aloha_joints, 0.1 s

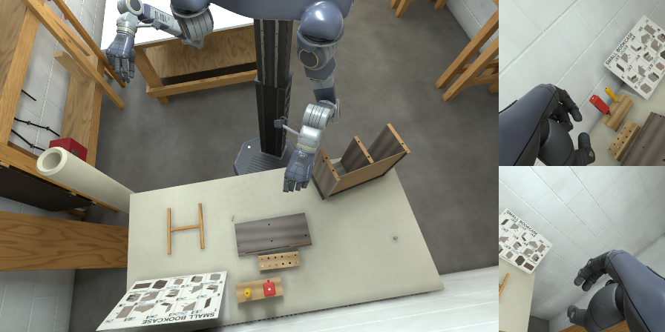R joints -50 -47 127 124 102 -82 -37, 298 -412 1334, 52 -1 -86, 82 27 50, 30, tips 15 24 124, 23 69 125, 6 69 126, -10 40 66, -21 39 59. L joints 76 19 -65 130 21 -82 4, 450 258 1215, 29 0 -96, -96 0 -29, 8, tips 17 -30 106, 18 -64 108, 6 -43 74, -10 -40 66, -21 -39 60. Torso joints 821. Base. Camera 735 302 2031, -34 -22 -91, -37 92 -8
[1.334, 0.329, -1.131, 2.263, 0.359, -1.424, 0.064, 0.08, 0.017, -0.030, 0.106, 0.018, -0.064, 0.108, 0.006, -0.043, 0.074, -0.010, -0.040, 0.066, -0.021, -0.039, 0.060, -0.866, -0.813, 2.220, 2.164, 1.780, -1.424, -0.653, 0.31, 0.015, 0.024, 0.124, 0.023, 0.069, 0.125, 0.006, 0.069, 0.126, -0.010, 0.040, 0.066, -0.021, 0.039, 0.059, 0.821, 0.000, 0.000, 0.000]

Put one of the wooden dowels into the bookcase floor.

[1.337, 0.328, -1.131, 2.264, 0.361, -1.424, 0.061, 0.09, 0.018, -0.030, 0.106, 0.017, -0.064, 0.108, 0.006, -0.043, 0.073, -0.010, -0.040, 0.066, -0.021, -0.039, 0.059, -0.865, -0.812, 2.221, 2.166, 1.781, -1.425, -0.652, 0.31, 0.015, 0.025, 0.124, 0.023, 0.069, 0.125, 0.006, 0.069, 0.126, -0.010, 0.040, 0.066, -0.021, 0.039, 0.059, 0.821, 0.054, -0.030, 0.011]
